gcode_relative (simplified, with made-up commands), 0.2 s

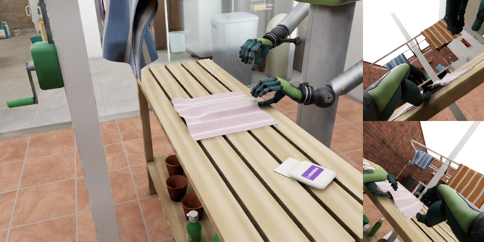R 233 -150 816, 69 13 -71, 70 11 71, 31, tips 15 24 124, 21 70 125, 4 70 126, -12 70 122, -27 72 109. L 344 -12 752, 74 -50 -45, -37 25 -89, 31, tips 14 -24 124, 21 -70 125, 4 -70 125, -12 -70 122, -27 -72 109. Camera 1156 713 1217, -50 -74 -45, -81 58 -5

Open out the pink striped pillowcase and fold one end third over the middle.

T1 G91 G1 X0.0 Y0.0 Z0.0 A0.0 B0.0 C0.0 S31.0
T2 G91 G1 X11.5 Y-4.2 Z6.1 A0.0 B0.0 C0.0 S42.2
T2 M100 (thumb) 0.4 1.3 -0.4
